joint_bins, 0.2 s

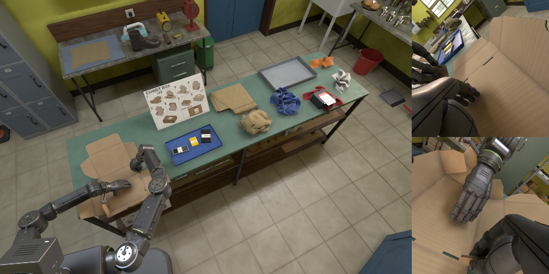R joints 80 36 -97 52 129 -72 -84, 583 -219 886, -8 -2 -100, -1 100 -2, 0, tips 12 30 103, 18 39 104, 4 45 105, -10 49 102, -23 52 92. L joints 66 14 -90 82 69 -43 -3, 500 -99 833, 1 -2 -100, -32 95 -3, 81, tips 13 8 103, 18 -89 104, 3 -90 105, -11 -90 102, -23 -88 85. Torso joints 726. Base. Camera -70 -502 2177, 51 -12 -85, -25 -97 -1

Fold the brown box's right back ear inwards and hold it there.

129 156 120 181 123 173 141 0 128 128 128 128 128 128 128 128 128 128 128 128 128 128 128 128 128 128 127 128 128 128 223 128 128 128 128 128 128 128 128 128 128 128 128 128 128 128 129 128 128 128
